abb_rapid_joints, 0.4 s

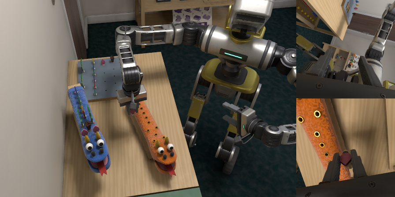R joints 96 56 -87 93 -86 99 -8, 469 -299 167, 0 -1 -100, 72 -69 0, 22. L joints 67 53 -70 109 146 -68 13, 329 57 202, -44 -84 -31, -15 -27 95, 56. Torso joints 358. Base. Camera 1109 84 1107, -59 -28 -76, -44 90 1
T_ROB_R: MoveAbsJ [96.0,55.7,-86.5,93.3,-86.3,98.7,-8.1], vmax, fine, tool0;
T_ROB_R: g_MoveTo 22.4;
T_ROB_L: MoveAbsJ [67.5,53.2,-70.5,108.8,146.1,-68.0,13.2], vmax, fine, tool0;
T_ROB_L: g_MoveTo 56.0;
Set_torso [358.4];
Set_base [0.0,0.0,0.0];

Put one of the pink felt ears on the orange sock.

T_ROB_R: MoveAbsJ [98.4,37.5,-87.0,79.4,-84.8,99.3,-5.5], vmax, fine, tool0;
T_ROB_R: g_MoveTo 0.0;
